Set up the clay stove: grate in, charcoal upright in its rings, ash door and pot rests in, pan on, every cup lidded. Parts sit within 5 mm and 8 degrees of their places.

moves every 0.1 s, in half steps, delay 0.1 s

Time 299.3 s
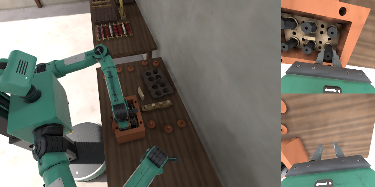C556 R517716280500600500524500403040e453662212 L471728340499600500524501403026e439649425

L498518500
L498514501498500500514
L498506501
L498504501
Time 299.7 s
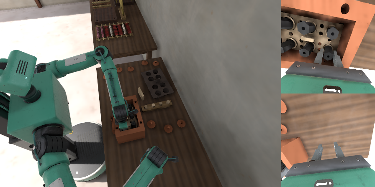C556 R517716280500600500524500403040e453662212 L471732340499600500524500403040e440651425

hold
L498496501
L498482501
L498466501
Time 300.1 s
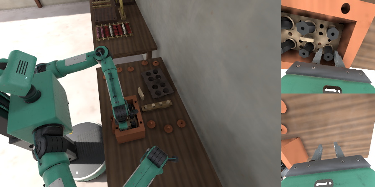C556 R517716280500600500524500403040e453662212 L471731340499600500524500403040e440651425

L498446501
L498436501500502498500
L501450511500510498500
L505472520500520498540e493486513
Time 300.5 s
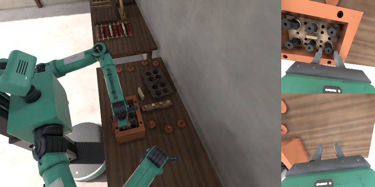C556 R517716280500600500524500403040e453662212 L471720341500600500523500403040e438647426

L511488532501528496540
L514494536501536494540
L513498538499538494540
L513498538499538494528
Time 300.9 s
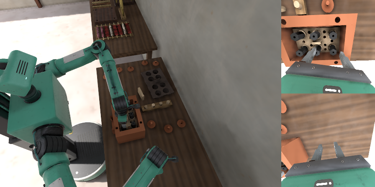C556 R517716280500600500524500403040e453662212 L474718347503600500500500400092e437645431

L514500536499540494500
L514500536499540494500
L513498538498538493500
L513496538498538493500e489508536
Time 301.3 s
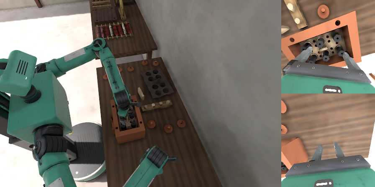C556 R517716280500600500524500403040e453662212 L478718355507600498471500404110e435648439

L512498536498538493500e489510534
L514498536498538493500e489514534
L514498536497538495500e489520534
L512498536497538495500e487518534
